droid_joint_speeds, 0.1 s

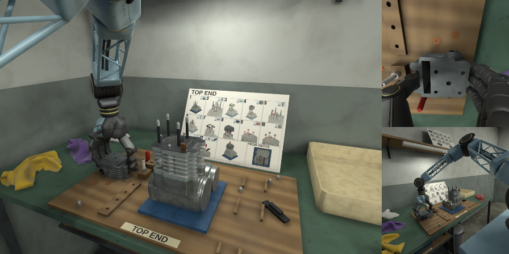R joints 25 53 57 106 -56 54 -38, 685 170 53, 0 0 -100, -11 99 0, 103, tips 0 -65 177, 30 57 178, 0 61 178, -30 57 178. Torso joints 456. Base. Camera 204 -407 442, 82 45 -35, 48 -88 -1

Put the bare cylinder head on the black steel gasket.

[0.00, 0.00, 0.00, 0.00, 0.00, 0.00, 0.00, 0.43, 0.000, 0.057, -0.019, 0.000, -0.069, -0.008, 0.000, -0.077, -0.012, 0.000, -0.065, -0.010, 0.000, 0.000, 0.000, 0.00]
